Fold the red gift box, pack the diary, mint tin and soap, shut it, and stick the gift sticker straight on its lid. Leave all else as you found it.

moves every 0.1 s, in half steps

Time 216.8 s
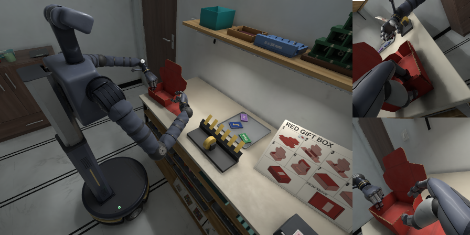C542 R504673492434542562553467578044t515520625i523576625m506582625r490540566l479539560e484671375 L458691544513598486434519573003t515464623i522446625m505446625r490458557l478459551e365635548

R532500481498480444500t500502500i500495500m500489500 L498502500498500498500
R532500481497480442500t500503499i500498500m500499499 L500502500498500498500r500498499l500499499
R530500481497480442500t501516496i499491498m500496498r500500497l500501498 L500502500496500499500
R528500482498480444500t500504499i500498499m500497499r500500499l500501500 L498502500495500497500
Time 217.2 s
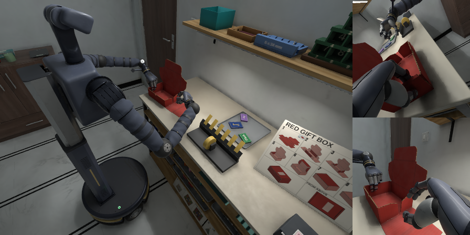C542 R511674488450569553523452585028t515529623i523570624m506575624r490540565l479539558e490666376 L458691544514598484434521572003t515464623i522446625m505446625r490457556l478458550e365636548

R528502482498482444500t501511498i500494499m500490499r500500498l500500498
R529504479497482442500t500493502i501503501m500502501r500500501l500499501 L498502500498500498500
R527506480497480442500t500492501m500501501 L498502500498500498500
R527518480498482444500t499490502m500503501 L498504502498500498500
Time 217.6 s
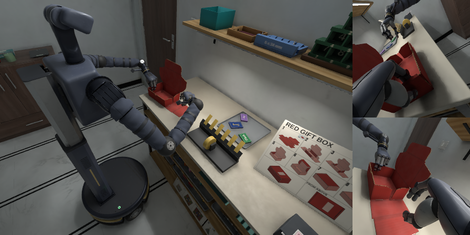C542 R519676483476586546490451586033t515524624i524571625m506573625r490540565l479539559e495661375 L458691544516597483435523572003t515464623i522446625m505446625r490457556l478458550e364637548

R525534480498486448500r500500501 L498504502498498498500
R520562483499496464500 L498504502498498498500
R513576490500504484500 L498504502498500498500m499518490
R504554497499506496500 L498504502498500498500
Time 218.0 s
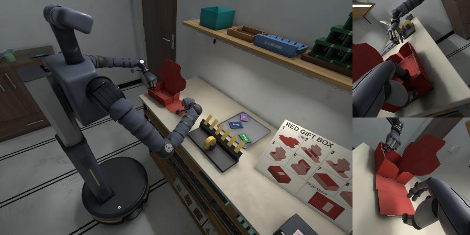C542 R523687480494589545477455586036t515521625i524572625m506573625r490540566l479539559e493662372 L458691544517597482435525571003t515464623i522446625m506446625r490457556l478458550e364637548

R502520500
L498504500
hold
hold
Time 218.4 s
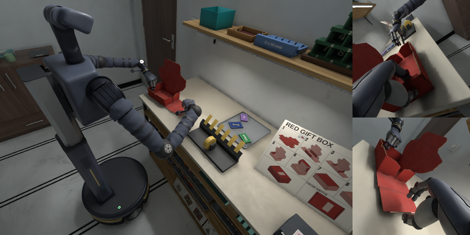C542 R523690480495589545478455587036t515521625i524572625m506573625r490540566l479539559e492663372 L458691544518597481435526571003t515464623i522446625m508446625r490457556l478458550e364637548

hold
R501504504502500502500 L498508500
R501510508505500503500 L498510500t504469485m497518489
R501512508505500505500 L498512500498500498500
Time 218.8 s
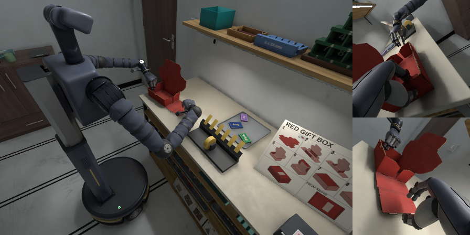C542 R523691481494588547479453586036t515521625i524572625m506573625r490540566l479539559e491664373 L458691544518597481435526571003t515464623i522446625m507446625r490457556l478458550e364637548

R503514508505500505500 L496512503495500497500
R503514510505500505500 L497512505493500495500
R503514510505500505500 L497512505493500495500e500504498
R503512510505500505500 L497512505493500495500
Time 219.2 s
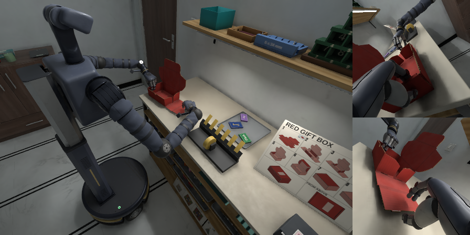C542 R523693483490586550481450584036t515521625i524572625m506573625r490540566l479539559e490666376 L458692544521595477436531570003t515464623i522445625m506445625r490457556l478458550e363638547

R501512508505500503500 L497512505495500497500
R501508506 L498512502496500499500
R501504504502500502500
hold
